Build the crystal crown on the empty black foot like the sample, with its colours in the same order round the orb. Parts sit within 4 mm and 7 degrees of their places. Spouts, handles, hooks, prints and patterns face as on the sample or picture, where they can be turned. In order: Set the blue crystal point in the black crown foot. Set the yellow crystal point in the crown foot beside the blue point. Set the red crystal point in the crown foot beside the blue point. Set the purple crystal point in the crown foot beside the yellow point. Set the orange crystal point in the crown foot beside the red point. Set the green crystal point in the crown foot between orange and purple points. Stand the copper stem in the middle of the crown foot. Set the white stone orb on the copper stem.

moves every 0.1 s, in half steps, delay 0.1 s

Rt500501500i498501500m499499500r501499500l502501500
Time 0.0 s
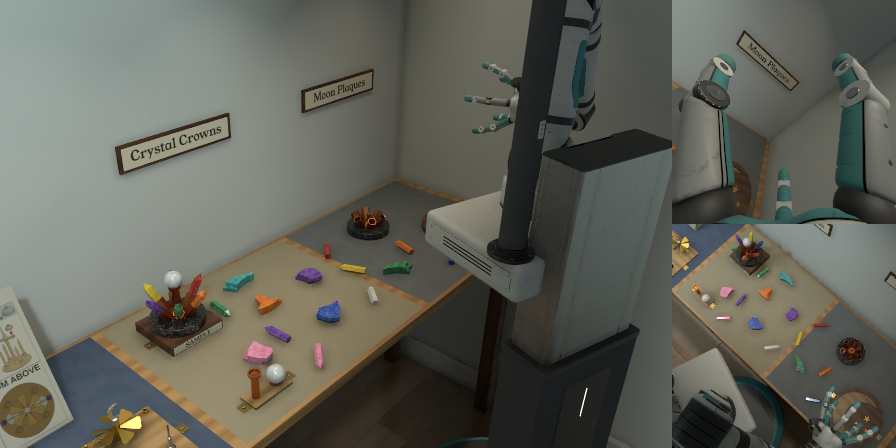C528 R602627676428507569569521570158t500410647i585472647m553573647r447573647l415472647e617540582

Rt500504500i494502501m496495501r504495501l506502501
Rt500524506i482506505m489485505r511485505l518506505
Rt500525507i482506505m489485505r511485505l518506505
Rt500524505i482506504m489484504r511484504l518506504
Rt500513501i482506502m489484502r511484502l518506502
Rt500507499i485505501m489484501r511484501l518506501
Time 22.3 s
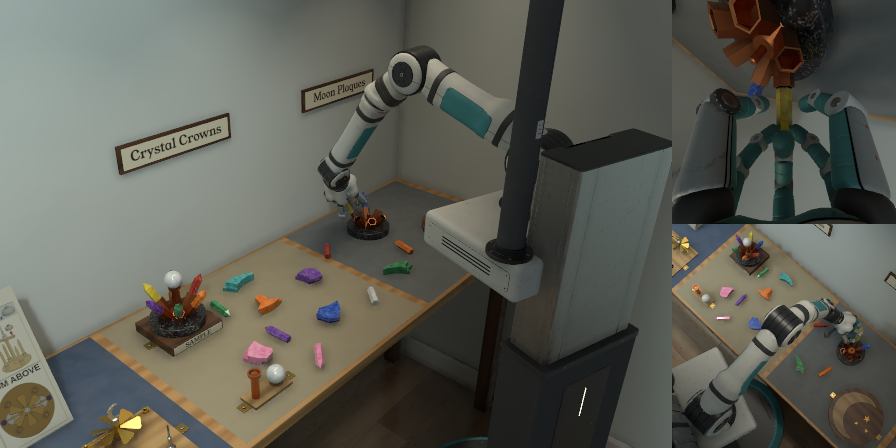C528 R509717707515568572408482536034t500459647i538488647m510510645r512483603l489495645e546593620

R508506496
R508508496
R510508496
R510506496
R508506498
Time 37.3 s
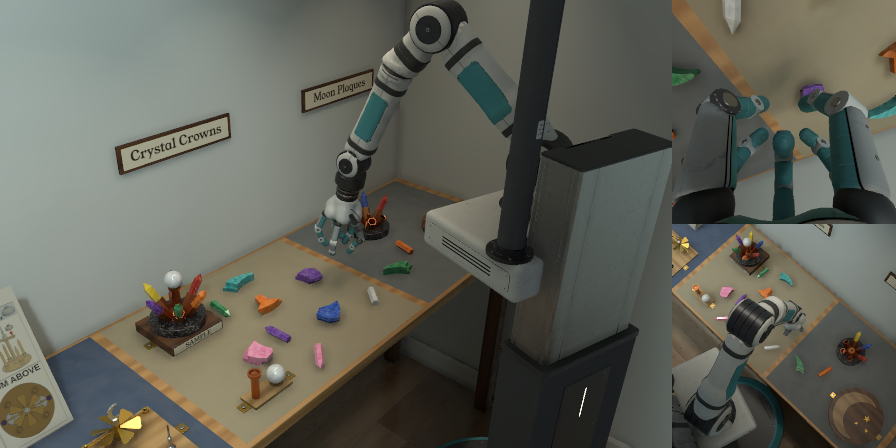C528 R498715629487599506414486548044t500459647i538488647m517523646r512483603l473491646e550566597

R445510410482478485500
R443512408482478485500
R443512408484478485500
R443512410485478483500
R445514410487478484500
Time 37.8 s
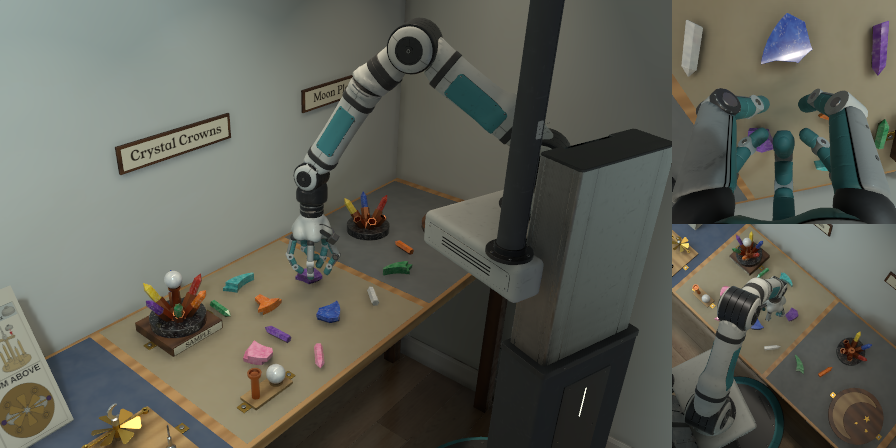C528 R483718605501600491405504531044t500459647i538488647m517523646r512483603l473491646e540574590

R445516410486478486500
R445518408486478486500
R445520410488478486500
R447522414490480488500
R460520435492486490500
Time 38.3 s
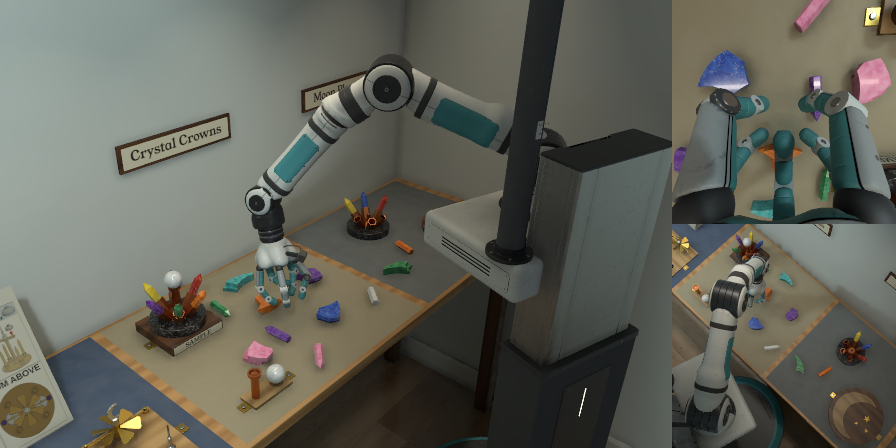C528 R466724577522596481403523507044t500459647i538488647m517523646r512483603l473491646e525596577

R477514459494492494500
R493506482496496498500
hold
hold
hold
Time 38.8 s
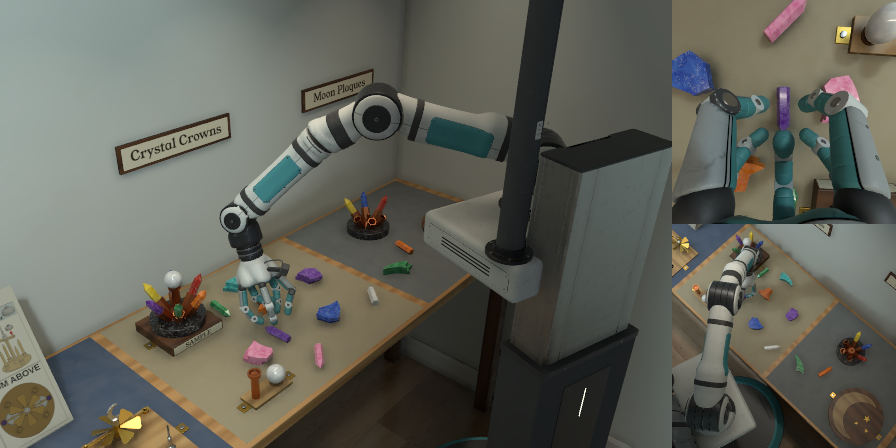C528 R461727570527594479404528500044t500459647i538488647m517523646r512483603l473491646e522602574

R502508500
R504520500
R506528498
R506530498
R506524498
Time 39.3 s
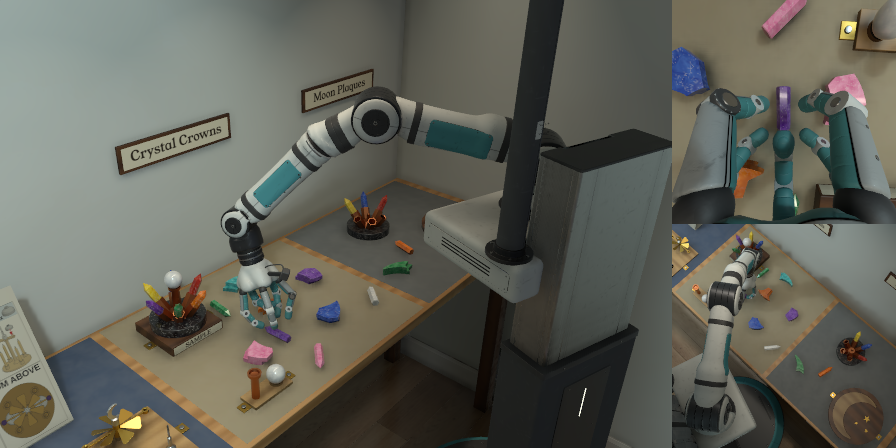C528 R461732569527594479404528500044t500459647i538488647m517523646r512483603l473491646e521606574

R504518498
R504512498
R502508498
hold
hold
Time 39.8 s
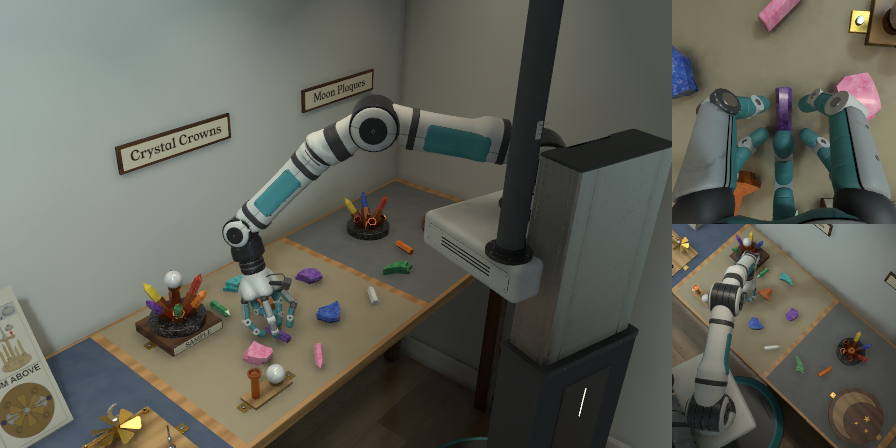C528 R462737569527594479404528500044t500459647i538488647m517523646r512483603l473491646e520609574

R504498500
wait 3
Rm496494501l507503501
Rm495492499l509503499
Rm494491499l510504499
Rm493490496l512504496
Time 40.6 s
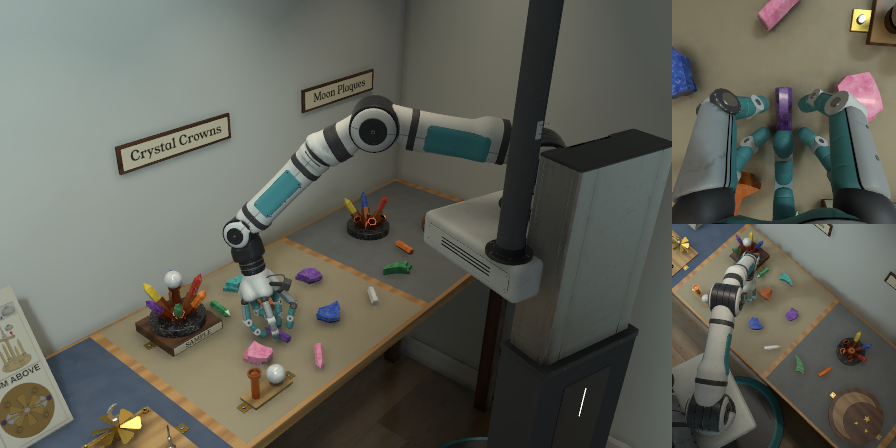C528 R462737569527594479404528500041t500459647i538488647m514520647r512483603l477492647e520609574

Rm493490496l512504496
Rm493490495l512504495
Rm493490495l512504495
Rm491491494l512505493
hold
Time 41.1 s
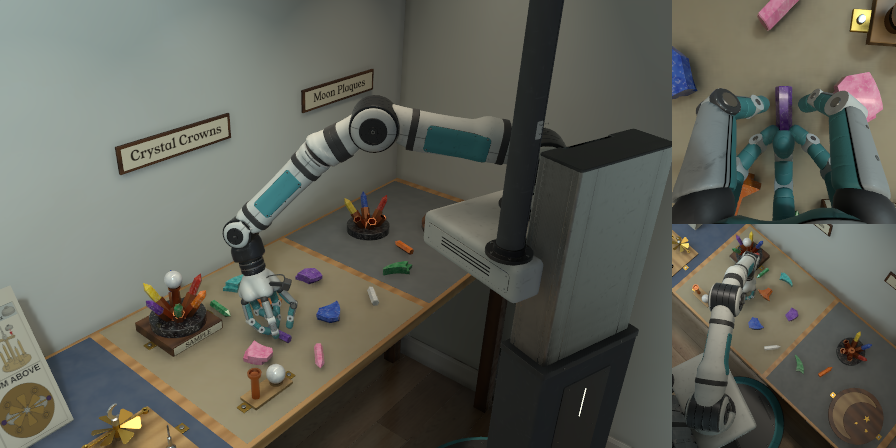C528 R462737569527594479404528500034t500459647i538488647m510510645r512483603l489495645e520609574

hold
R502482498500498502500l511507493
R506466504502496506500
R515452525503490516500
R526444549505482524500
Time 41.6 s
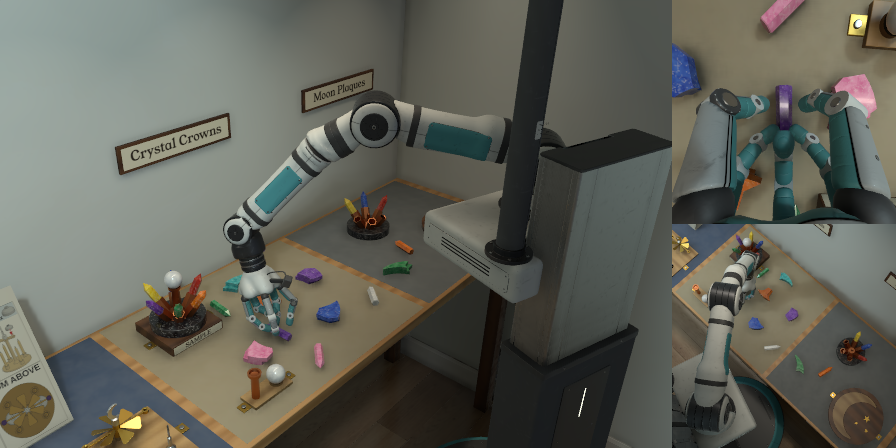C528 R462734570525595480403526499033t500459647i538488647m510510645r512483603l489495645e521605574

R536448571509480528500
R541458583513482528500
R545464592515482529500
R545470594517482527500
R545474596519484525500
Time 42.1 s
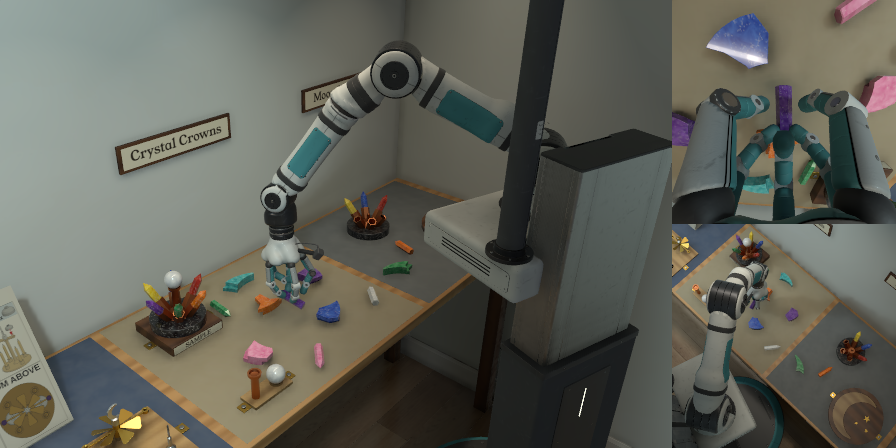C528 R471722590502600492402501483033t500459647i538488647m510510645r512483603l489495645e533580581

R545478596521486523500
R547480596523486523500
R547482596523486521500
R547482596521488521500
R543484594519490521500
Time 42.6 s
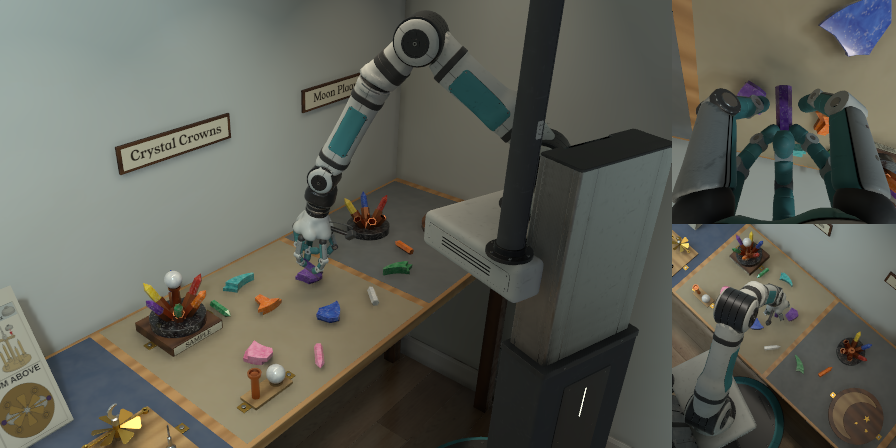C528 R484716620478597512408483465033t500459647i538488647m510510645r512483603l489495645e547567593

R533490573515492517500
R524492551510496510500
R521492543510498508500
R521492543510496508500
R522492547512496508500
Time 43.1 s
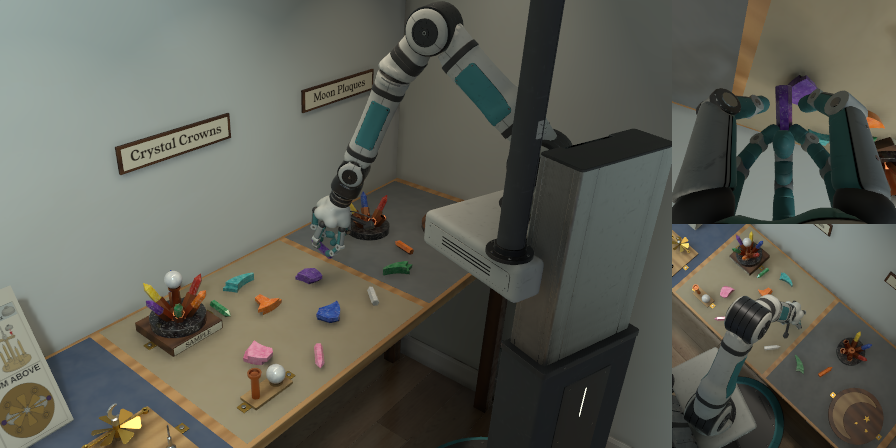C528 R491714637464591521413476457033t500459647i538488647m510510645r512483603l489495645e553565600

R532492567516496513500
R543492590519494519500
R549494600519494521500
R549494598521494523500
R547496598525494523500
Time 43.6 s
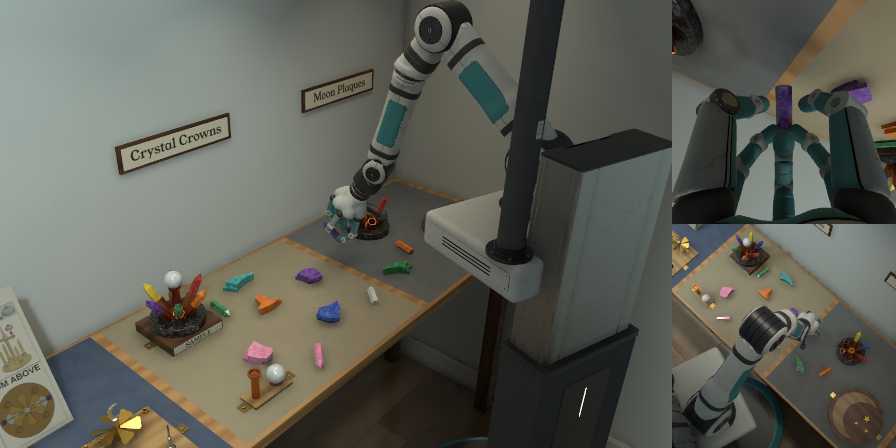C528 R499712656452582531419471449034t500459647i538488647m510510645r512483603l489495645e559567610

R545500596527494521500
R543502594529494519500
R541504585529494519500
R532508561524496515500
R519506535516498509500
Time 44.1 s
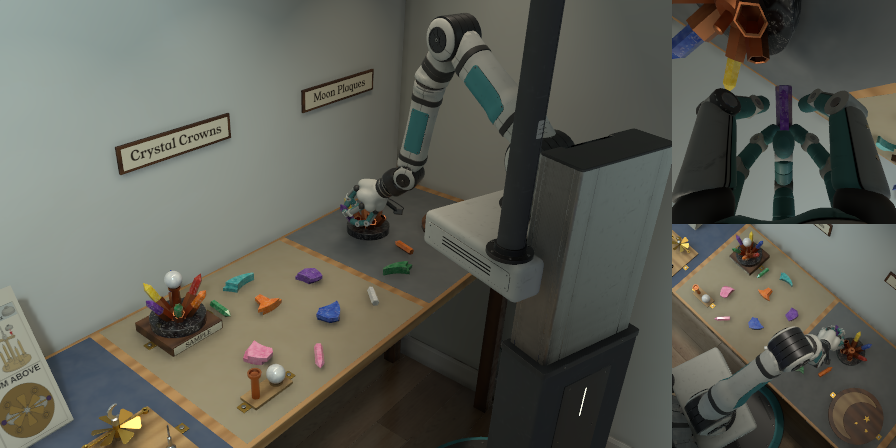C528 R511713685434559547429471436034t500459647i538488647m510510645r512483603l489495645e569579630

R508502512
hold
R502498498502500500500
hold
hold
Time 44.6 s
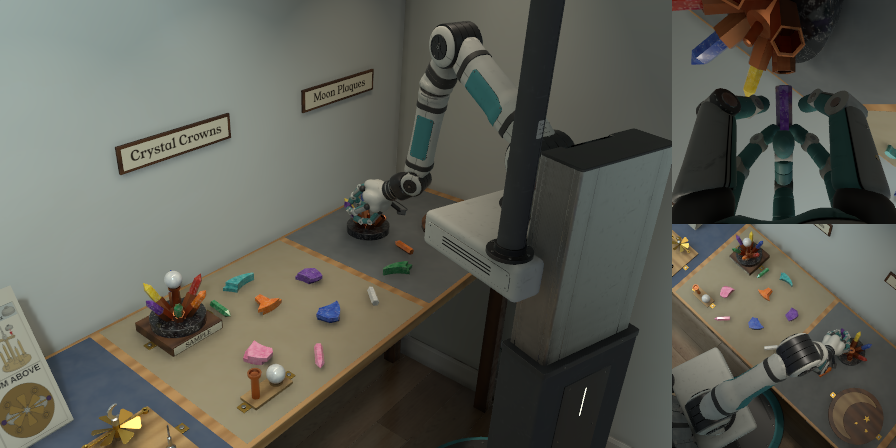C528 R513713688432555549430473433034t500459647i538488647m510510645r512483603l489495645e570581632

hold
R504502500498500498500
R506506502
R508508504498502496500
R508506504
R506504502
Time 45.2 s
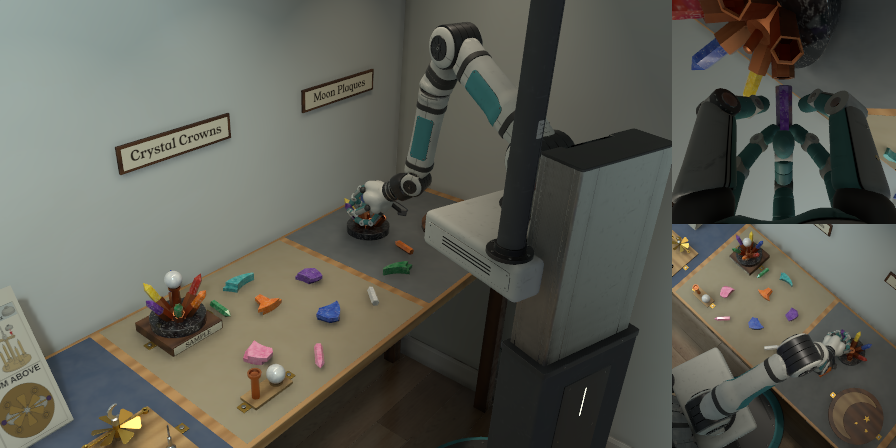C528 R513715688434557549429474434034t500459647i538488647m510510645r512483603l489495645e570582632

R506506502
R506506504
R508506504
R508506502
R506508502
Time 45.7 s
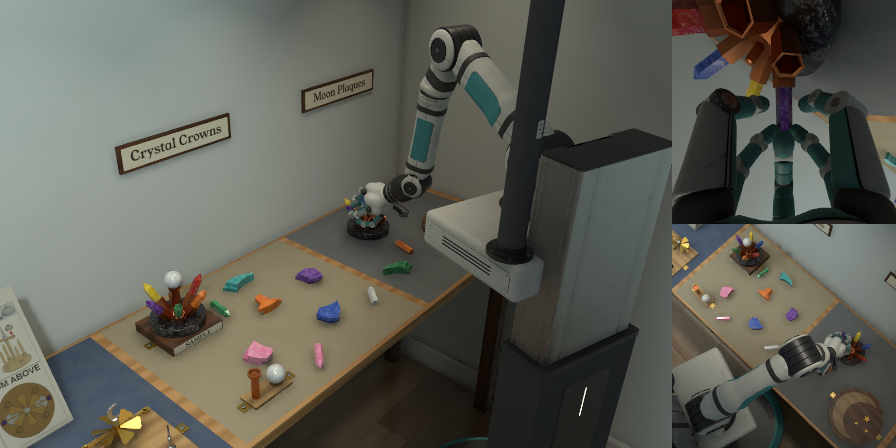C528 R515717689434557549429474434034t500459647i538488647m510510645r512483603l489495645e570584634

R506508502
R508506504
R508506504
R506506502
R506504502
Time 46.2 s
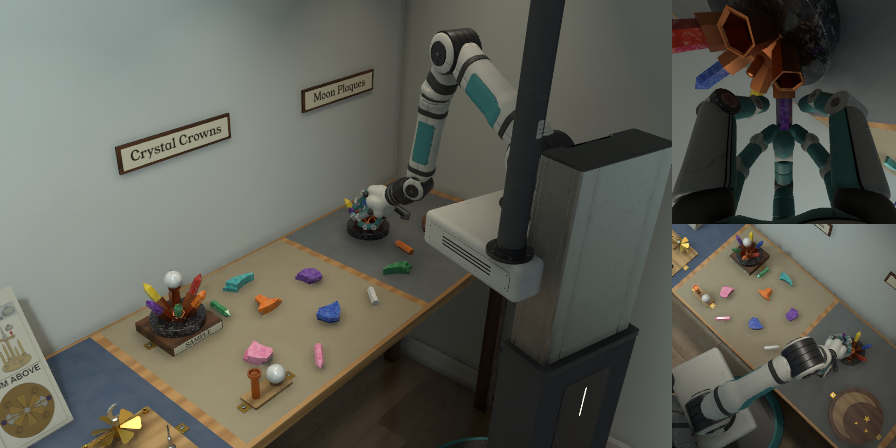C528 R516720691434557549429474434034t500459647i538488647m510510645r512483603l489495645e571586635

R506504502
R506504502
hold
hold
hold
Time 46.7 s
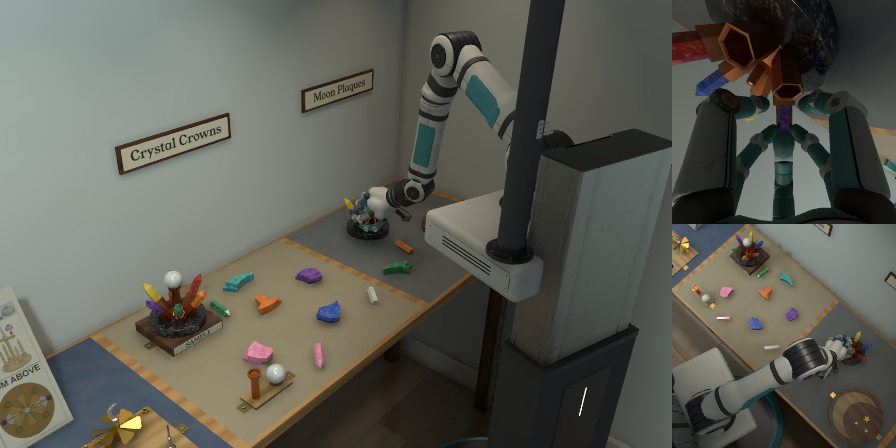C528 R517721691434557549429474434034t500459647i538488647m510510645r512483603l489495645e571587636

Rm505506500l493498500
hold
hold
Rm504507500l493498500
Rm503507499l492498499
Rm504509500l491498500
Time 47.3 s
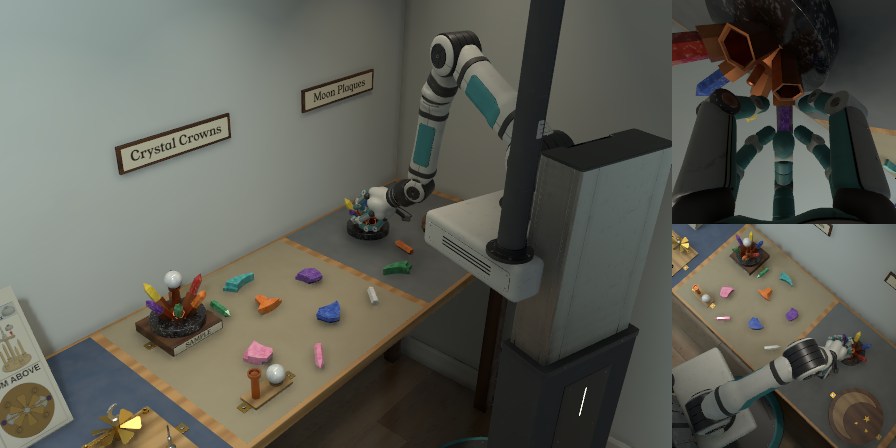C528 R517721691434557549429474434038t500459647i538488647m514516645r512483603l482493645e571587636

Rm506510502l489497502
Rm505508502l490497503
hold
Rl496499501
hold
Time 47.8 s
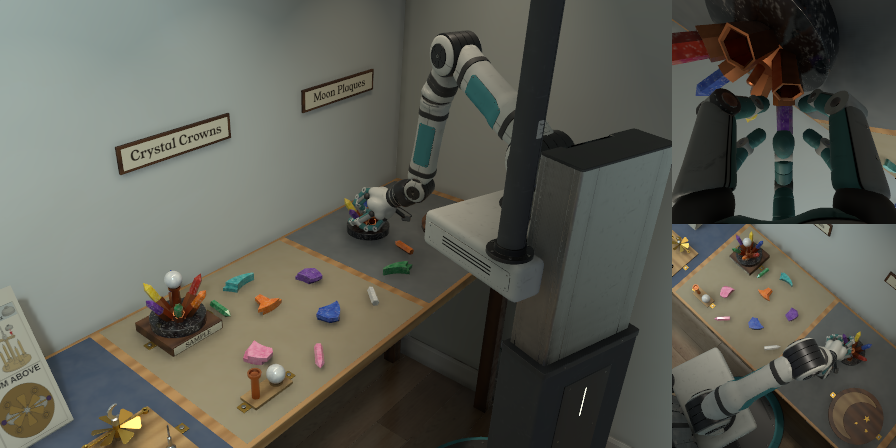C528 R517721691434557549429474434048t500459647i538488647m521528646r512483603l468489647e571587636

hold
R512486492
R521476485498502498500
R527474483490508490500
R531478483481512481500
R529486483479514477500
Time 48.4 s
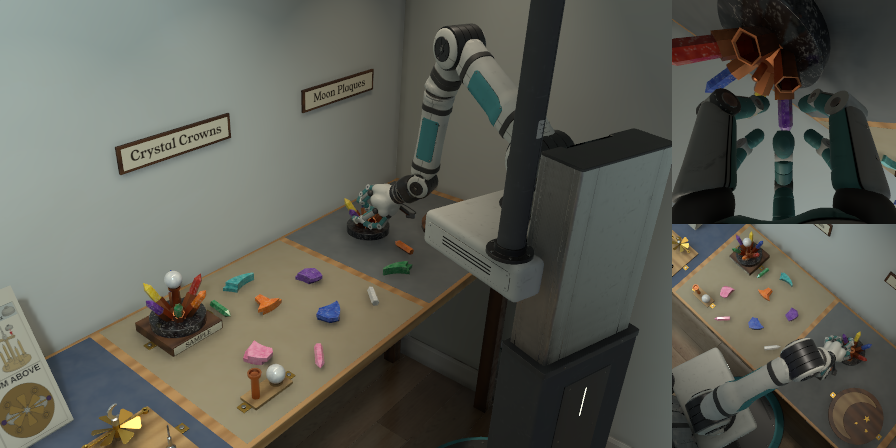C528 R521717688439563548425475439048t500459647i538488647m521528646r512483603l467489647e573578631

R527492485479516475500
R524496489479518475500
R524498491479518475500
R524500491479518475500
R522500491479520475500
